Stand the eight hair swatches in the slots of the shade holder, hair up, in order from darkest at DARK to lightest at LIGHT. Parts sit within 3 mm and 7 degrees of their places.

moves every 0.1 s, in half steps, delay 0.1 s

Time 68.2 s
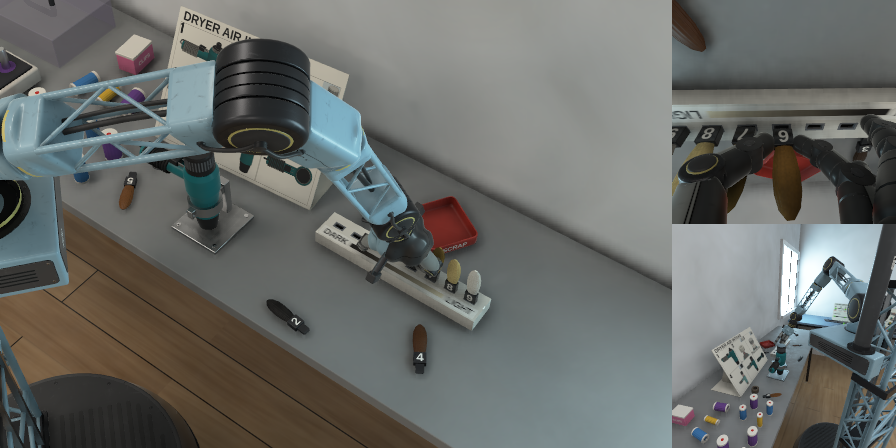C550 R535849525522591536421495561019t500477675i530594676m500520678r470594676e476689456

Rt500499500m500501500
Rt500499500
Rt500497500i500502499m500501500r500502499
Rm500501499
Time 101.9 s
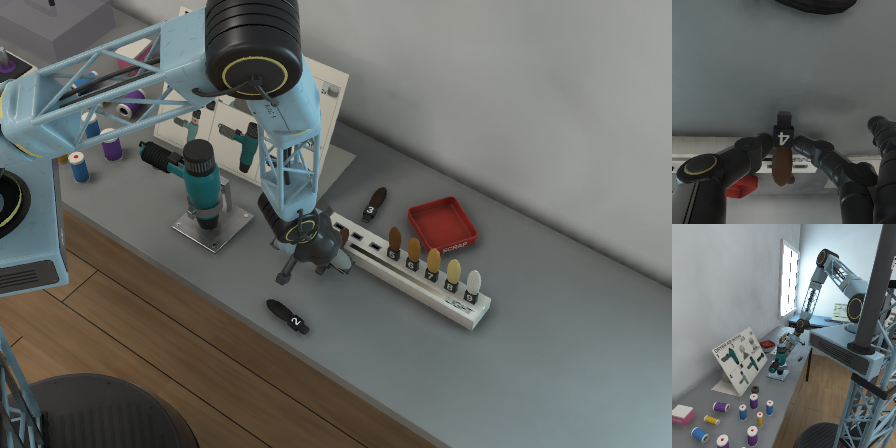C550 R494853528522590538418495558020t500477675i530601673m500520677r470600674e473679471

R500512500
R500522500501500498500
R500526500
R499520502
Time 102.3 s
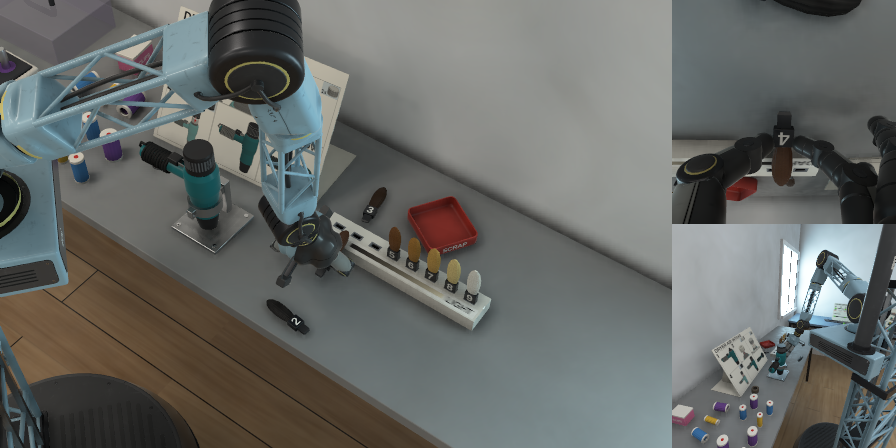C550 R494855528522590539418495557020t500477675i530601673m500520677r470600674e474681471

R499516502498500499500
R502512504497500500500
R507506507486500510500
R509500511474500519500
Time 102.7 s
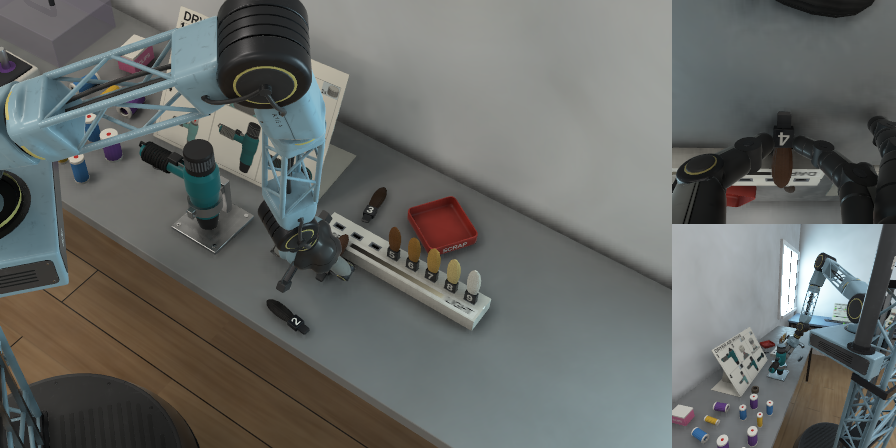C550 R494858528522590538418496557020t500477675i530601673m500520677r470600674e476684474

R512498518465500524500t500502500m500494498
R510496517461500526500
R511496515460498528500
R513496517456498530500
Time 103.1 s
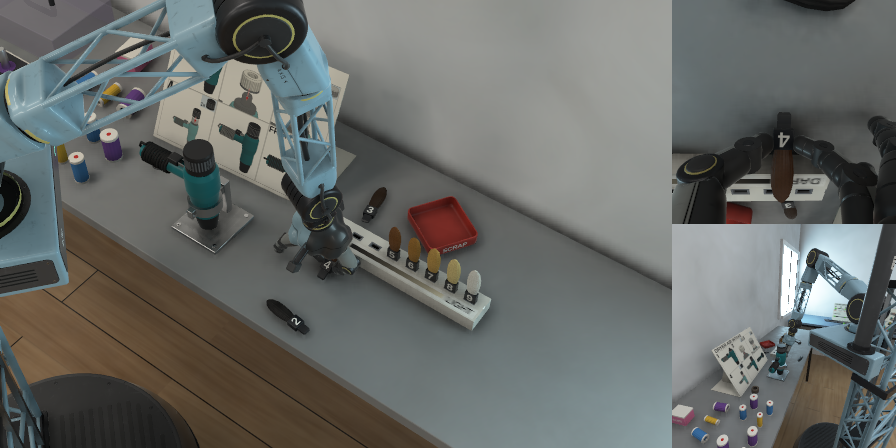C550 R496859530508598519419495558020t500476675i530601673m500520677r470600674e472679493

R512498518452500532500
R513498519452500532500e483544623
R512498518452500532500e489564615
R511500515452498532500t500504499m500496499e491580609
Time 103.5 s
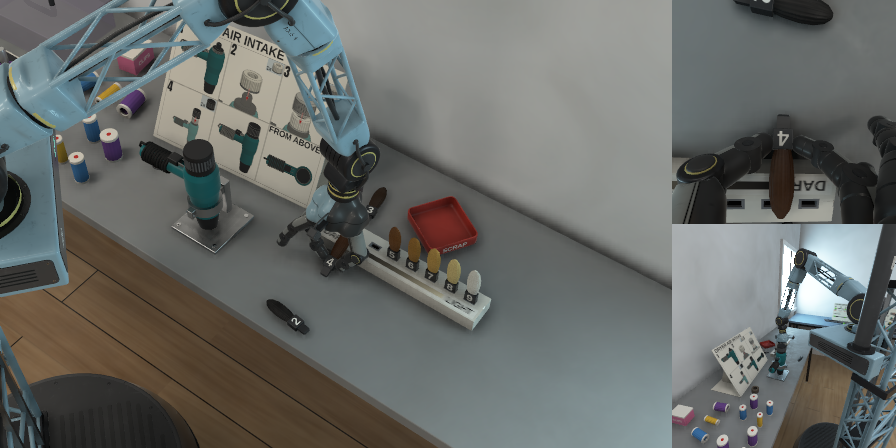C550 R498859532487599490419495558020t500476675i530601673m500519677r470600674e469683515

R508500516455498532500e497590594
R507502515459500527500
R504502508472500519500
hold
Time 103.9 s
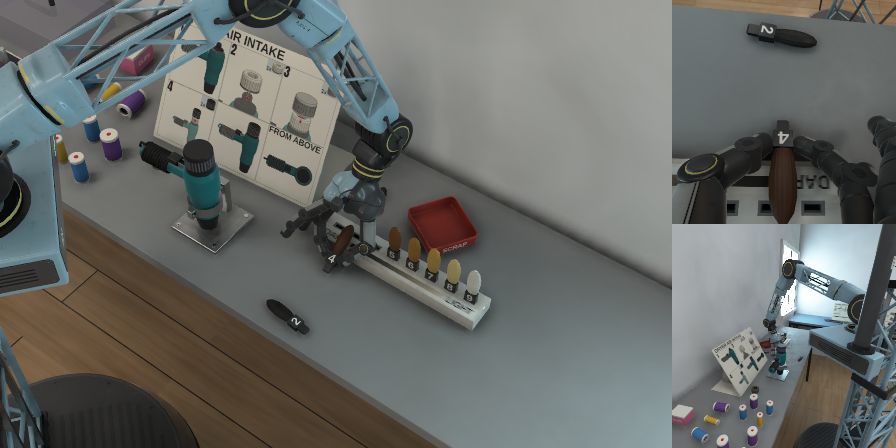C550 R499858534467587462420495559020t500476675i530601673m500520677r470600674e469699533

R498494496
R496490492
R494486491501500498500t500502499i500502499m500497499r500503499
R494482491505500493500i500504498r500505498
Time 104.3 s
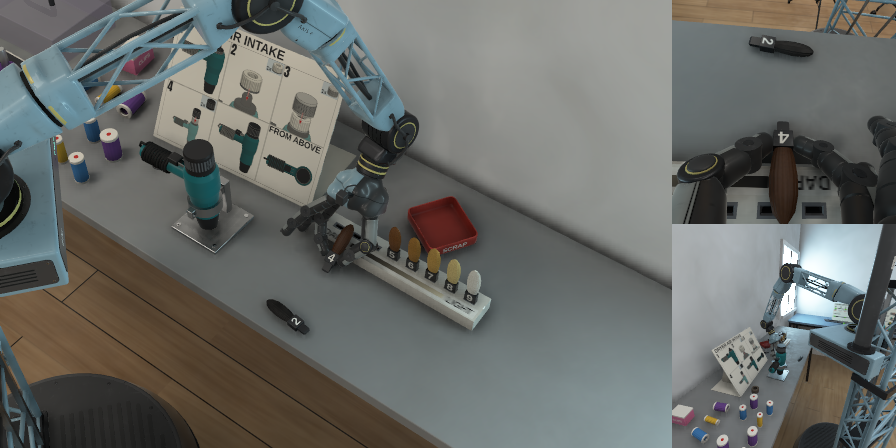C550 R499858534464583457420496559020t500476675i530601673m500520677r470600674e469703535

R498476489516500482500i500505498m500496499r500505498
R502470487527498470500t500503500i500504498r500503498
R511462488537498462500e477386432
R519458494542498459500t500504499i500499500m500495498r500499500e480390414
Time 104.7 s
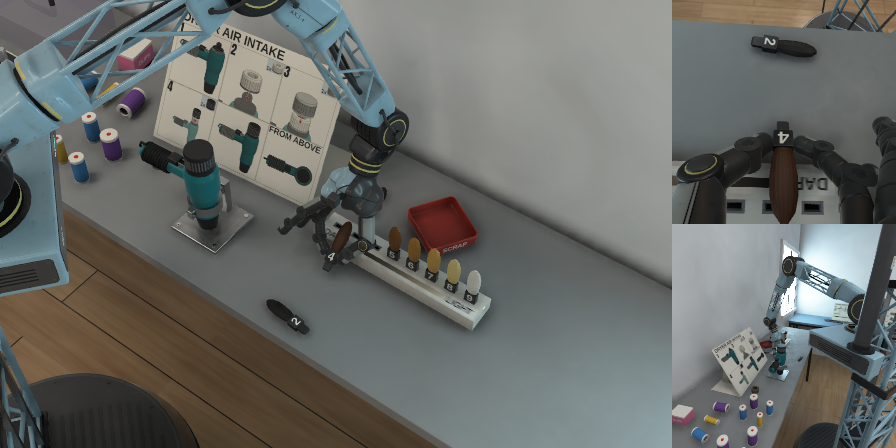C550 R499854532474590465419500559021t500476675i530605671m500520677r470605671e466690531

R532458500546498457500i500497501m500494498r500498501
R545460510549496456500i500496502r500497502
R554466517550498454500t500504499r500497502
R556478521551498456500i500498502r500497502
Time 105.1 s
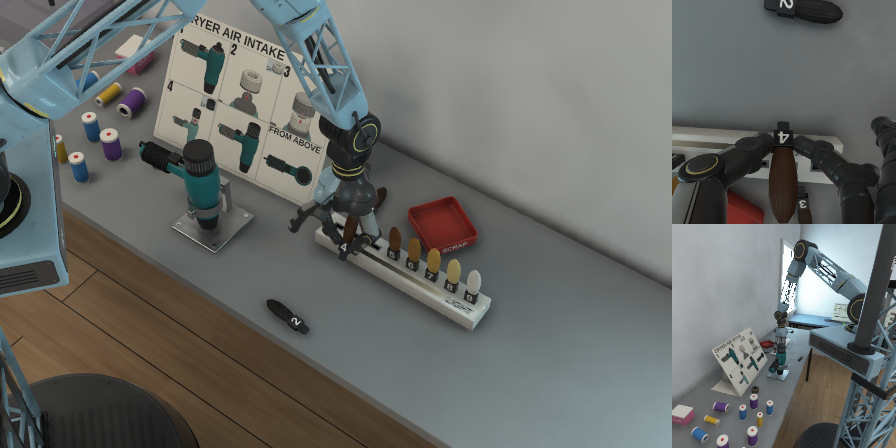C550 R505846533503600494419506558020t500476676i530603672m500520677r470603672e462671515

R549492521548498461500
R533506519538498471500
R520512514524498483500
R507510507513498492500
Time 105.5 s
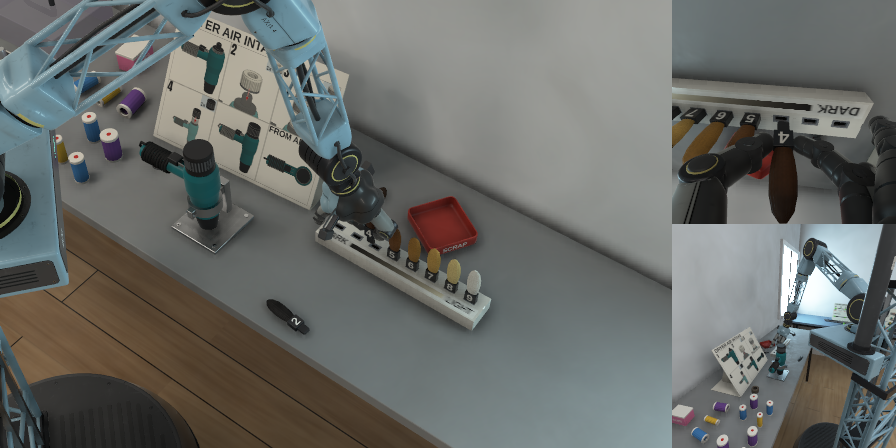C550 R515843538529593524420509560020t500476676i530601674m500520677r470601674e465669500

hold
hold
R500502500t500506498i500501499m500492497
R498506499504502498500t500509497m500486495
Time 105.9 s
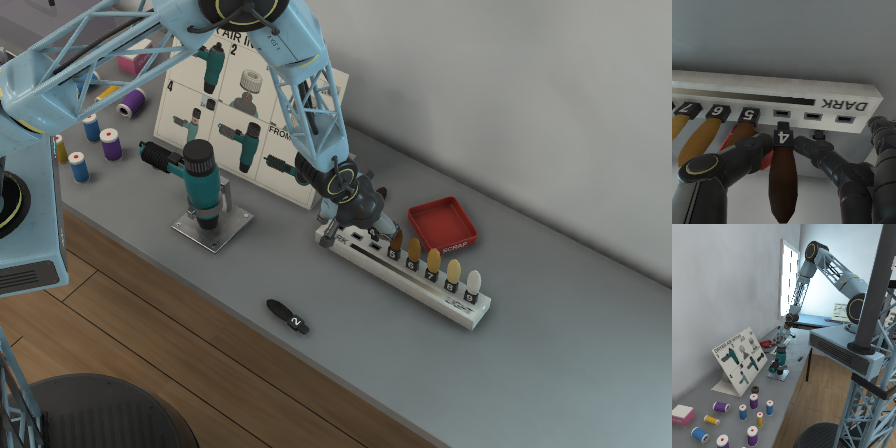C550 R516844539532590530420508560020t500477676i530601674m500520677r470600674e467671496

R496508495505504496500t500511496i500499500m500484494r500497501
R493510493506504495500i500496502r500496502
R497508493507502497500i500495502r500496502
R503508490506502499500i500495502r500497501
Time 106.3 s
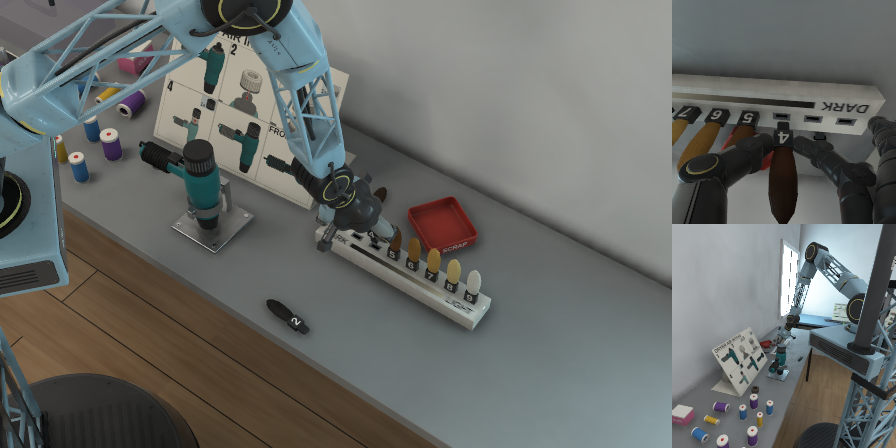C550 R516845538534588532422508561019t500477675i530600674m500519677r470598675e468673495

R507508490506500502500r500498501
R502510497
R502510497504500505500
R501508498
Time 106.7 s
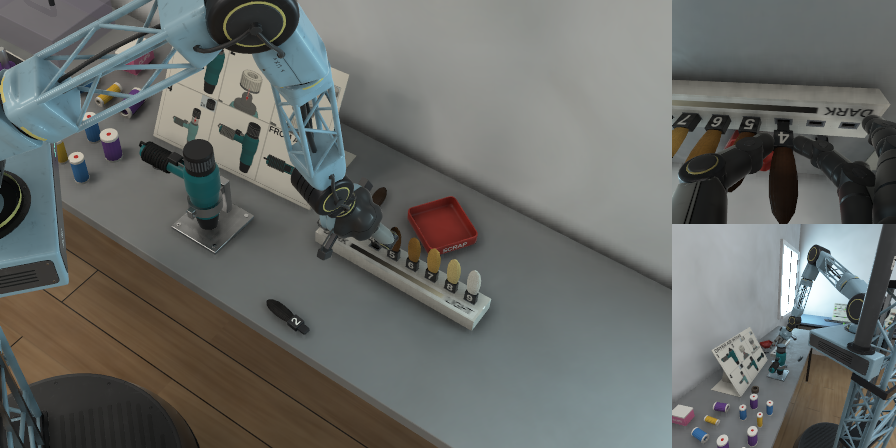C550 R516847537534587535422506562018t500477675i530595676m500519677r470595676e471676490

R504508498503500507500
R503510500499498509500
R504512501496500512500
R503512502495500514500
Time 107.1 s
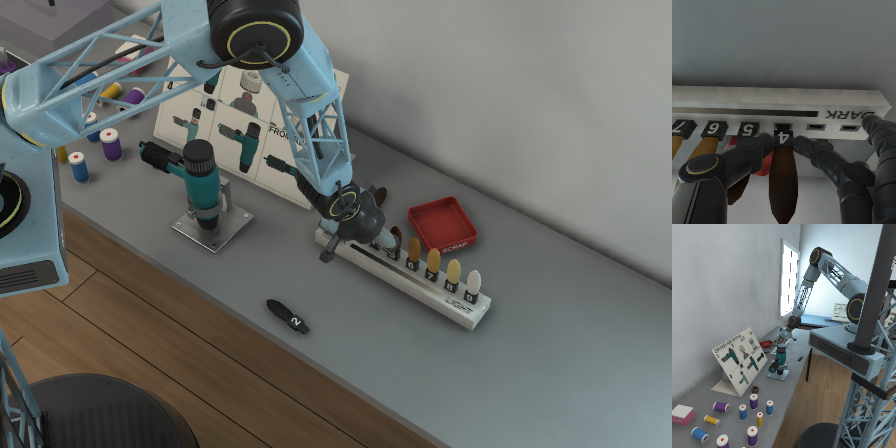C550 R517849537529589535421501562018t500477675i530595676m500519677r470595676e473678484

R503508502497500510500
R501504498
R500500500501500498500
R500500500
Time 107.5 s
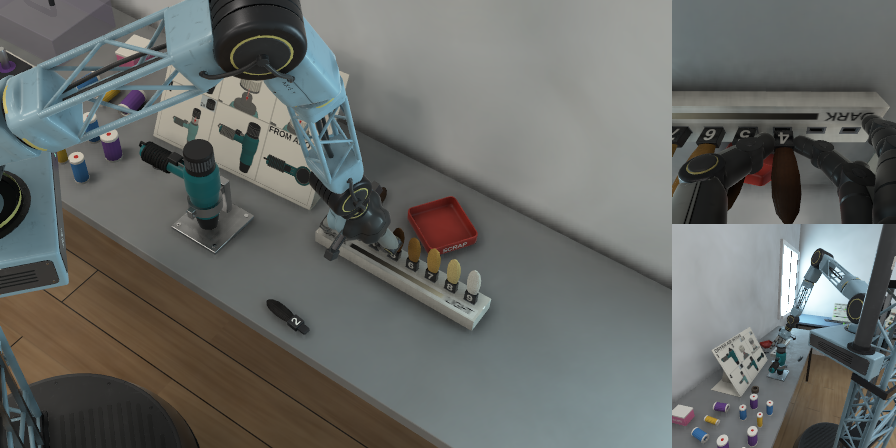C550 R517850537524591534421498562018t500478675i530595676m500520677r470595676e473679482

hold
hold
hold
hold
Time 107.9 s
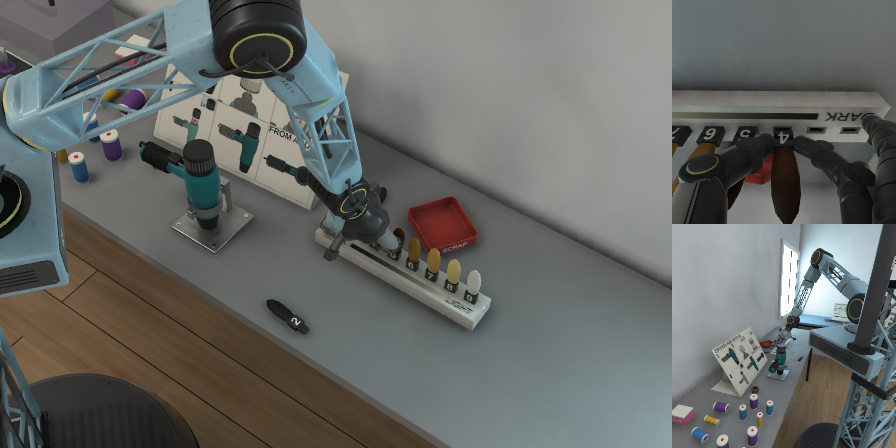C550 R517850537525591534421499562018t500478675i530595676m500519677r470595676e473679482

Rt500506498i500499500m500489496
Rt500501499i500499500m500497499
R498500499t500499500i500501500m500501500
R497502498i500501500
R494502498t500499500
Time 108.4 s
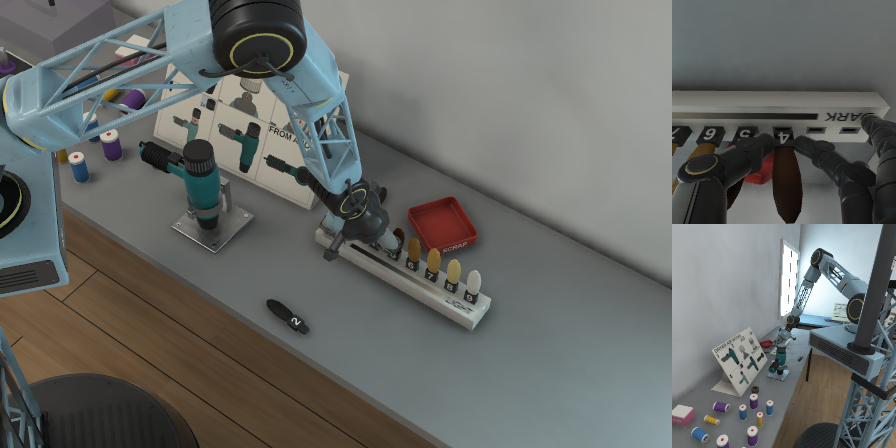C550 R517850537525591534421499562021t500477675i530596676m500522677r470595676e473679482

R492500494t500499500
R490498490t500499500
R489492485
R489484485500502500500t500498501i500529481m500500501r500529481
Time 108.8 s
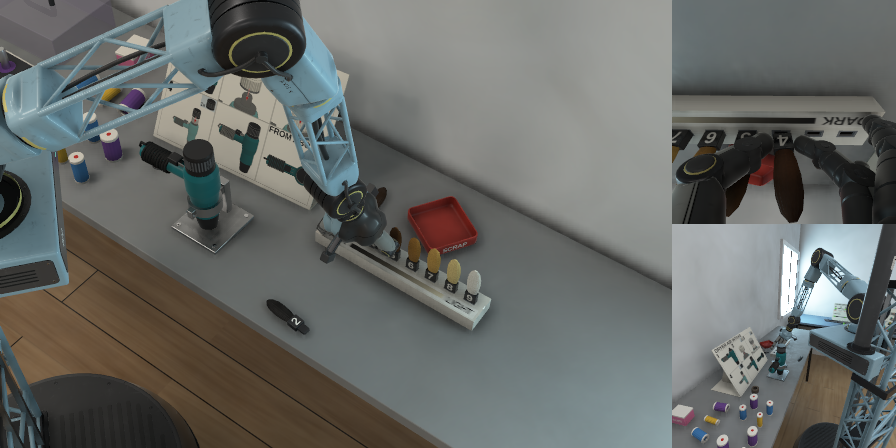C550 R515850535525591534421499562022t500476675i530596676m500521677r470595676e473678481

R490474486500504500500t500501500i500528482m500498500
R493460490500508503500t500505499i500519488m500491498r500519488
R499432492501520508500t500501500i500509493m500499500r500509492
R501418496502532511500m500499500r500503497
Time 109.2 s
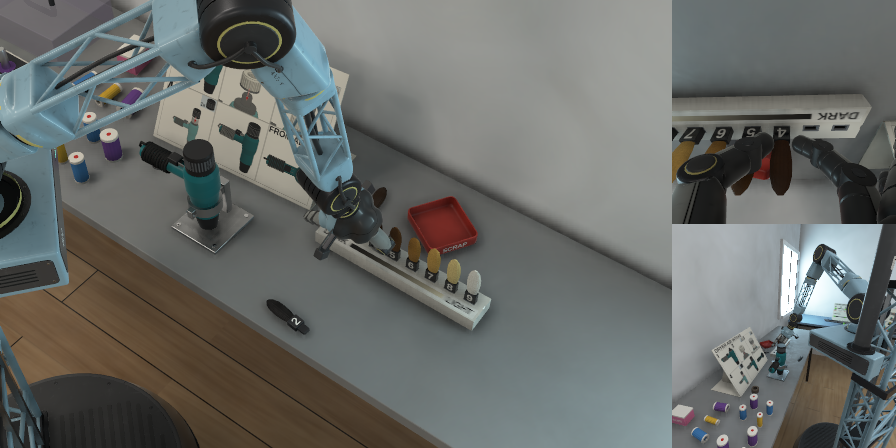C550 R514844533526591533424498565017t500477675i530621660m500517677r470621660e470674480

R509430509495536511500t500499501m500505502r500504497
R516454522490534510500t500500501i500501499m500503501
R523468529487532508500
R523476526488532506500
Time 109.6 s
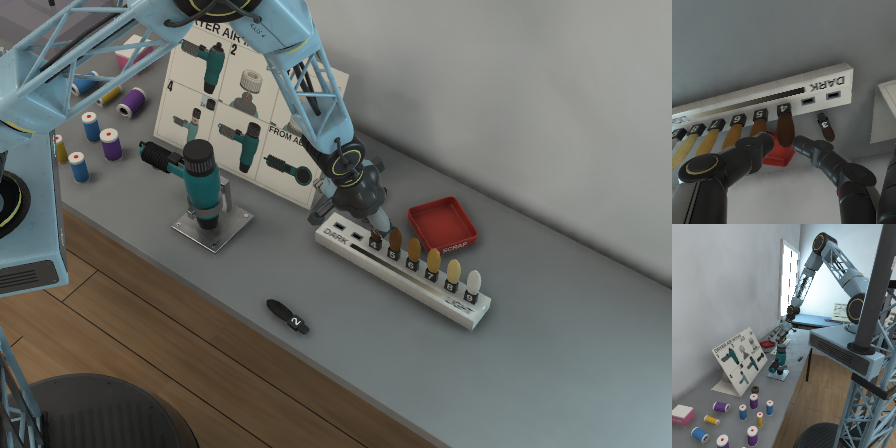C550 R516831535526594522445496583020t500477676i530624658m500520678r470625657e460660492

R522484531488530503500
R524492535489528502500i500502498
R530500544492532501500
R538512564498544503500
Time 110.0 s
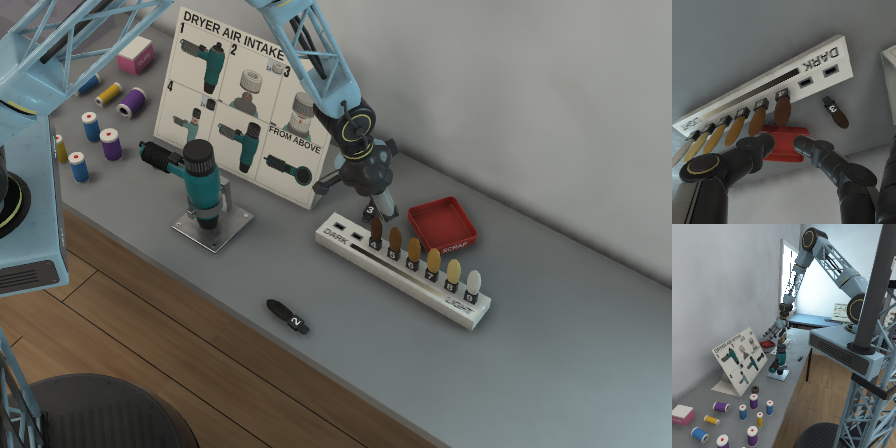C550 R522828541527596511464500593020t500477676i530623659m500521678r470625657e454660513

R539534587505548503500i500503497
R521564594504536501500
R493586579503518500500
R461592551
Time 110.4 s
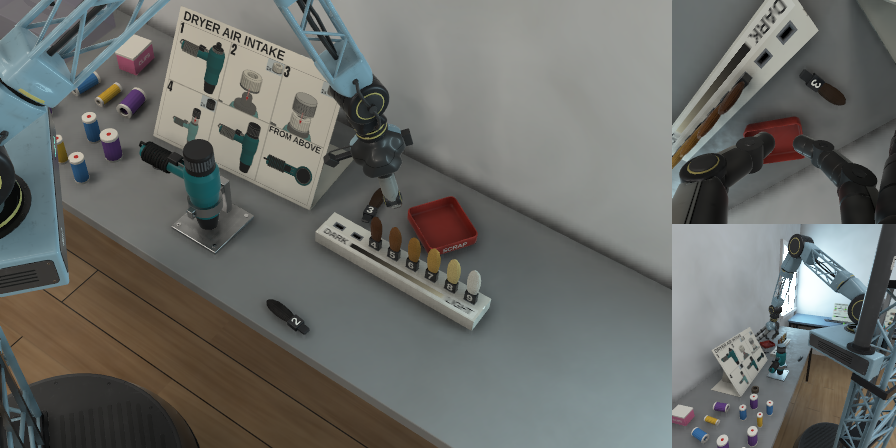C550 R526837556527596506488497599020t500477676i530622659m500521678r470625657e454668529

R447584526
R455562507
R473538500
R488518499500500500500
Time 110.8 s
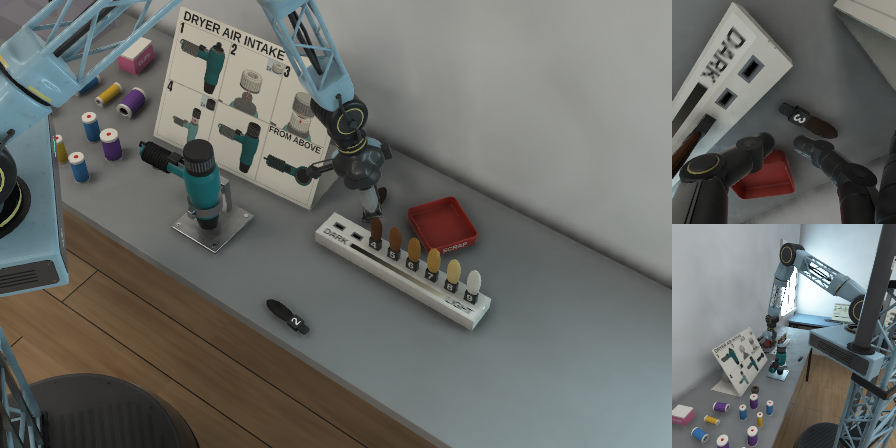C550 R517852561527596506489497599020t500477676i530622659m500521678r470625657e454680541

hold
hold
hold
hold
R498502499
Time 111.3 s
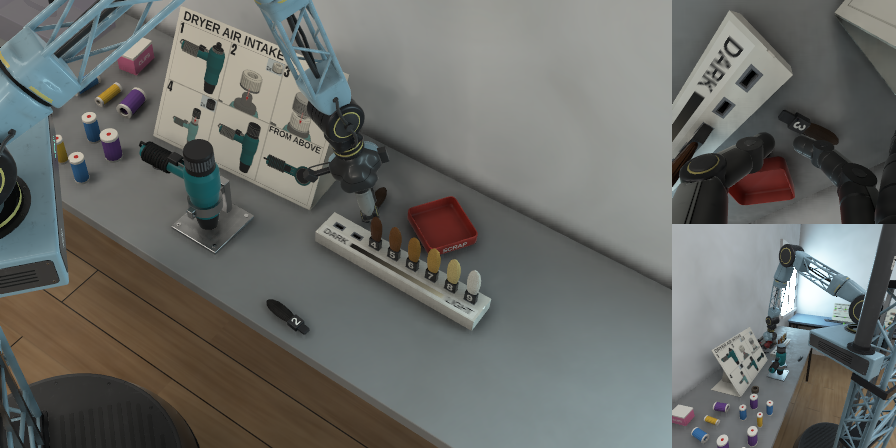C550 R517853561527596506489497599020t500477676i530622659m500521678r470625657e454681541

R497508498
R497512498
R497512498
R498512499
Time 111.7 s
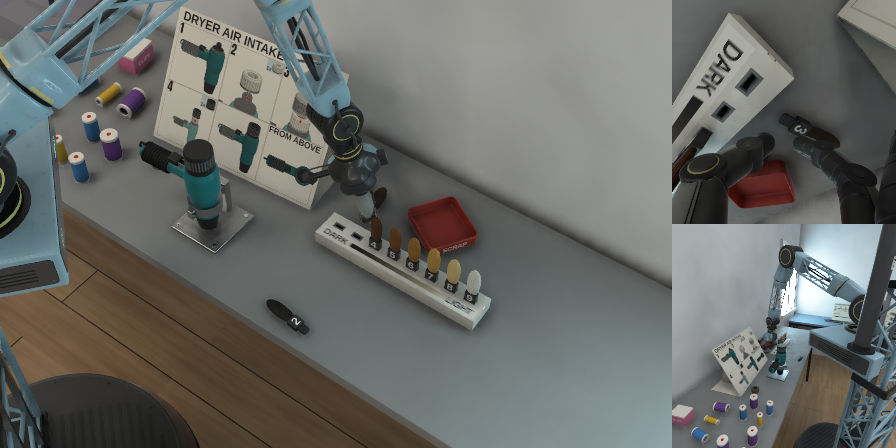C550 R516855561527596506489497599020t500477676i530622659m500521678r470625657e455682542

R498512499
R501510498
R500508500
R500506500
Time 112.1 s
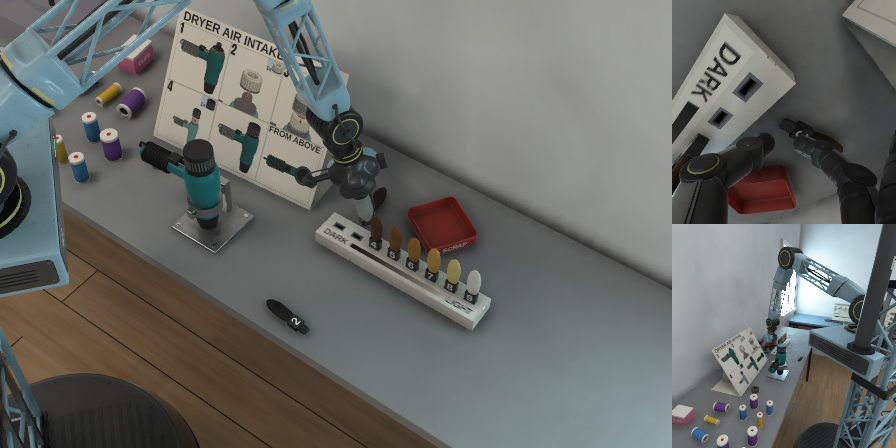C550 R516857561527596506489497599020t500477676i530622659m500521678r470625657e456684542

R500508500
R500508500
R500500500
hold
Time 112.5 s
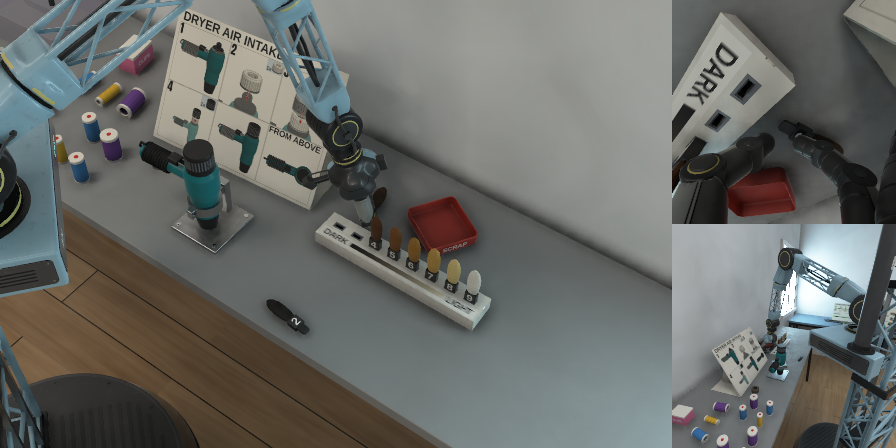C550 R516858561527596507489496599020t500477676i530622659m500520677r470625657e456685542

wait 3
Rm500500501
hold
R505502503
R510504510
R517504517
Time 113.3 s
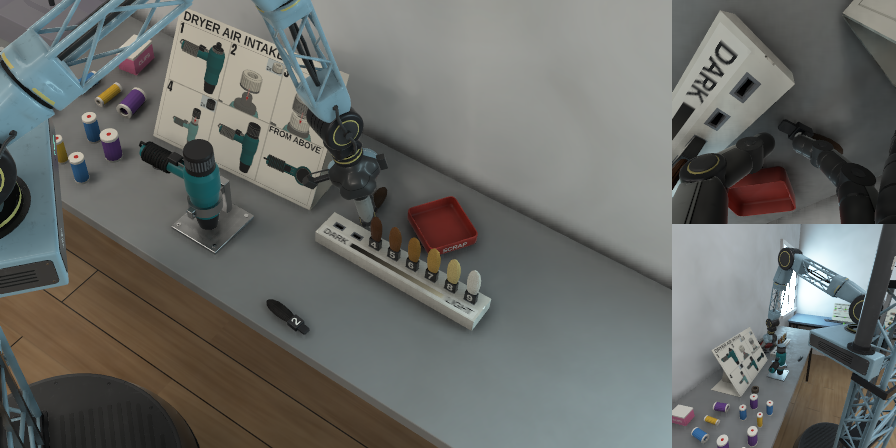C550 R517858562527596506489496599018t500477676i530622659m500519678r470625657e456685542

R521504522m500502501
R523506526m500503501
R526506529m500504501
R528504530
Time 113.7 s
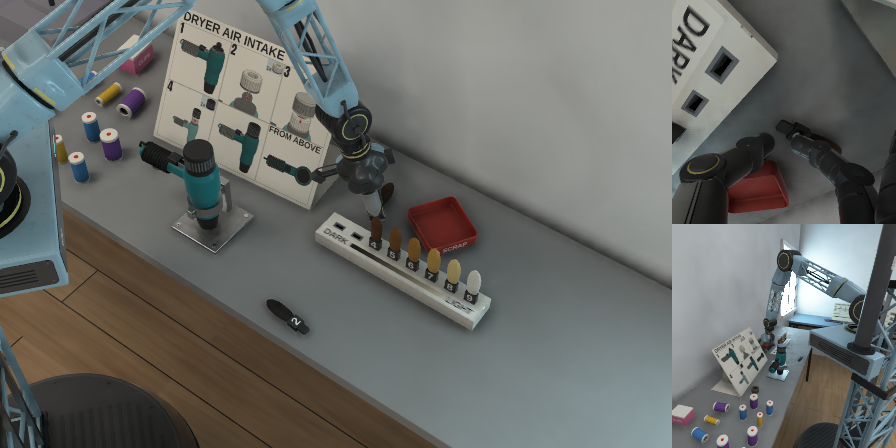C550 R521858566527596506489497599016t500477676i530622659m500517677r470625657e456687544

R528504530m500506502
R525504530m500507503
R523506529m500507503
R521506525m500507503
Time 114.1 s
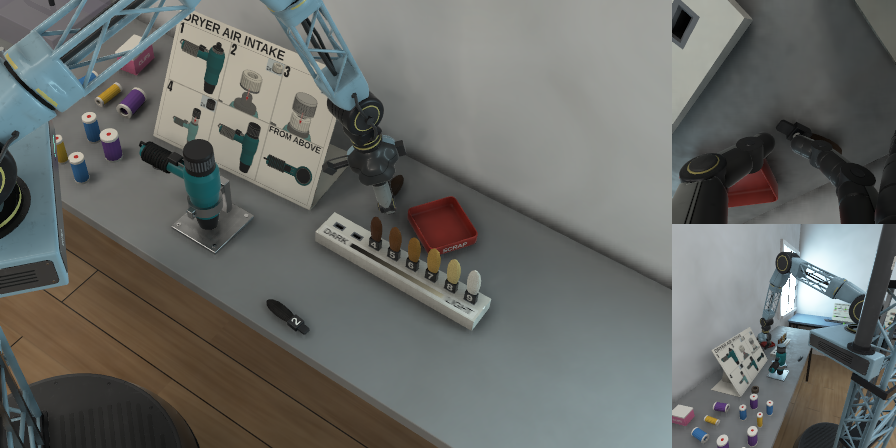C550 R527858572527596506489497599017t500477676i530622659m500518677r470625657e457691546

R519506521m500508503
R512506514
Rm500509503
hold
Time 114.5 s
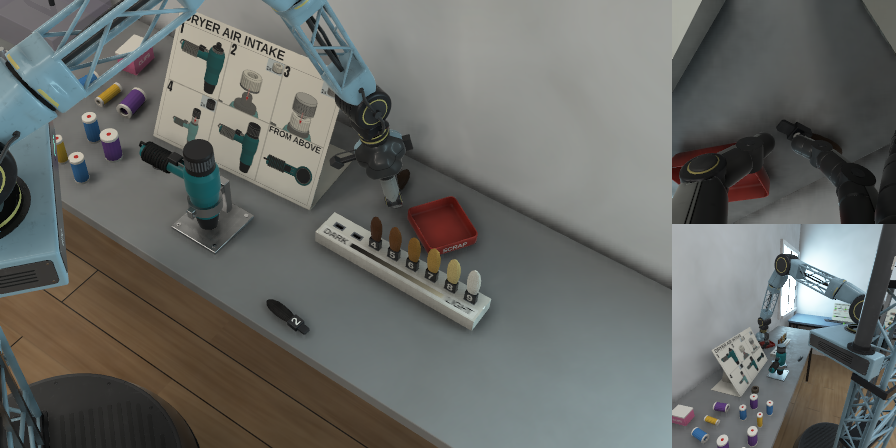C550 R530858575527596506489496599018t500477676i530622659m500519677r470625657e457692547

hold
R499498502m500509503
R500494503t500498500m500511503
R500488503t500494500m500513502
R500482500t500493500m500512501
